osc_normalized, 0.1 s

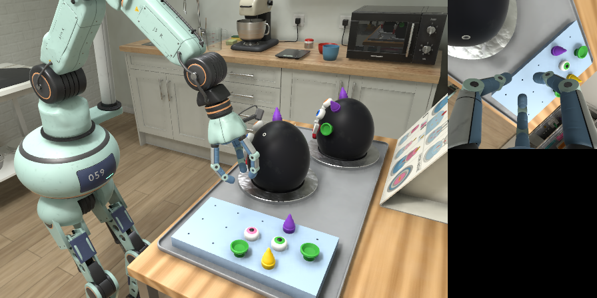R 605 35 128, 34 2 -94, 42 -90 14, 41, tips 0 -28 146, 25 14 147, -25 14 147. Base. Camera 968 -554 561, -51 72 -47, 83 56 -4

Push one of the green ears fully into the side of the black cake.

[0.083, -0.095, -0.026, -0.005, 0.099, -0.009, 0.42, 0.000, 0.000, 0.000, 0.000, 0.000, 0.000, 0.000, 0.000, 0.000, 0.000, 0.000, 0.000]
